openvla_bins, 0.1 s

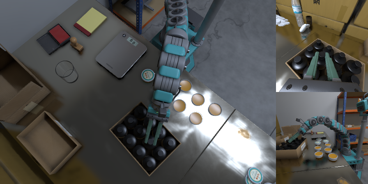R 49 189 730, -22 94 27, -97 -24 7, 22. Camera 1653, 1 -30 -95

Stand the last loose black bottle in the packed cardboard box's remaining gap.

127 129 131 128 128 128 0
